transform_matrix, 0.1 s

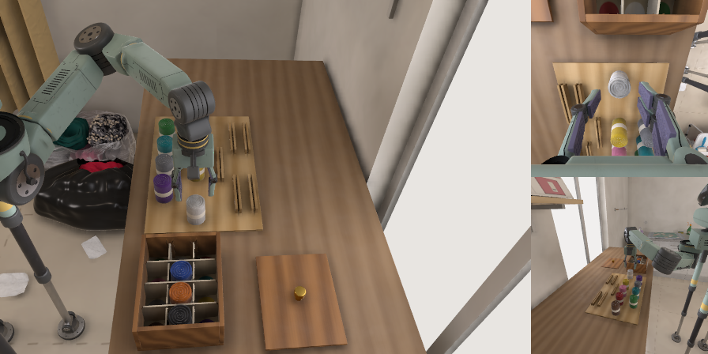R 602 23 115, 0 0 -100, -100 0 0, 60. Base. Camera 627 -675 887, 13 68 -72, 99 -10 8
matrix: 0.002 -1.000 -0.004 0.602 -1.000 -0.002 -0.001 0.023 0.001 0.004 -1.000 0.115; gripper: 0.060
base: 0.000 0.000 0.000

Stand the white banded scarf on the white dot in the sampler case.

matrix: 0.002 -1.000 -0.004 0.603 -1.000 -0.002 -0.001 0.022 0.001 0.004 -1.000 0.113
